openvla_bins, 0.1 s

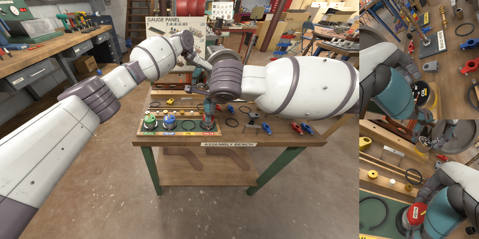R 126 -14 577, -1 74 67, 24 -65 72, 44, tips 22 19 153, 30 84 154, 6 82 155. L 127 -198 749, 0 73 68, -94 24 -25, 68, tips 22 -14 153, 30 -102 155, 5 -103 155. Base. Head 0 43. Camera 447, 0 -73 -68

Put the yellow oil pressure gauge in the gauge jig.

128 130 130 128 128 128 61 128 128 128 128 128 128 128 128 128 128 128 128 128 128 128 147 128 128 128 128 128 128 128 128 128 128 128 128 128 128
